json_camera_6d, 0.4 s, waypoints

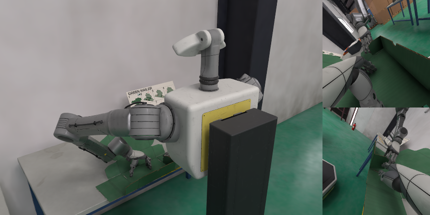R 125 308 1627, -9 94 33, -90 6 -43, 40, tips 30 104 101, 28 154 105, 4 166 110, -19 157 106. L -112 349 1526, 5 91 41, -78 29 -55, 100, tips 9 7 133, 25 -108 135, 6 -109 135, -11 -109 131. Base. Camera 1726, -3 -92 -39
{"right": {"position": [0.125, 0.308, 1.627], "rotation": [0.427, 0.336, -0.839, -0.900, 0.062, -0.433], "gripper": 0.040, "thumb": [0.030, 0.104, 0.101], "index": [0.028, 0.154, 0.105], "middle": [0.004, 0.166, 0.110], "ring": [-0.019, 0.157, 0.106]}, "left": {"position": [-0.112, 0.349, 1.526], "rotation": [0.619, 0.295, -0.728, -0.784, 0.287, -0.550], "gripper": 0.100, "thumb": [0.009, 0.007, 0.133], "index": [0.025, -0.108, 0.135], "middle": [0.006, -0.109, 0.135], "ring": [-0.011, -0.109, 0.131]}, "base": [0.000, 0.000, 0.000]}

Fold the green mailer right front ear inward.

{"right": {"position": [0.092, 0.326, 1.606], "rotation": [0.597, 0.294, -0.746, -0.798, 0.122, -0.591], "gripper": 0.040, "thumb": [0.030, 0.104, 0.101], "index": [0.028, 0.155, 0.105], "middle": [0.005, 0.166, 0.109], "ring": [-0.019, 0.157, 0.106]}, "left": {"position": [-0.112, 0.358, 1.528], "rotation": [0.614, 0.287, -0.735, -0.788, 0.267, -0.554], "gripper": 0.100, "thumb": [0.009, 0.005, 0.134], "index": [0.025, -0.108, 0.136], "middle": [0.007, -0.113, 0.136], "ring": [-0.011, -0.110, 0.131]}, "base": [0.000, 0.000, 0.000]}
